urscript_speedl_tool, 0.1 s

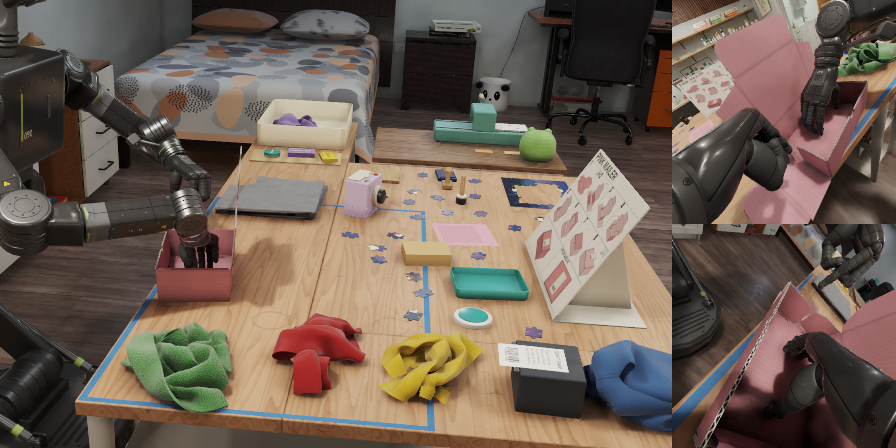R -280 767 1606, 6 100 2, -4 -1 100, 91, tips 14 -7 124, 21 99 125, 6 99 124, -13 100 122, -27 98 105. L -316 675 1766, 8 94 -34, -83 25 49, 0, tips 21 -44 80, 17 -48 125, 6 -44 74, -10 -40 66, -23 -39 60. Base. Camera 1523, 2 37 93, 100 -4 0

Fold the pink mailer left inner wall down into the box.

speedl(in_tool([0.000, 0.000, 0.000, 0.00, 0.00, 0.00]), a=5) # right
rq_move(21) # right
set_thumb([0.000, 0.000, 0.000]) # right
set_index([0.000, 0.000, 0.000]) # right
set_middle([0.000, 0.000, 0.000]) # right
set_ring([0.000, 0.000, 0.000]) # right
set_little([0.000, 0.000, 0.000]) # right
speedl(in_tool([-0.110, 0.134, -0.071, 0.07, -0.13, 0.64]), a=5) # left
rq_move(255) # left
set_thumb([0.000, 0.000, 0.000]) # left
set_index([0.000, 0.000, 0.000]) # left
set_middle([0.000, 0.000, 0.000]) # left
set_ring([0.000, 0.000, 0.000]) # left
set_little([0.000, 0.000, 0.000]) # left
set_base([0.000, 0.000, 0.00])
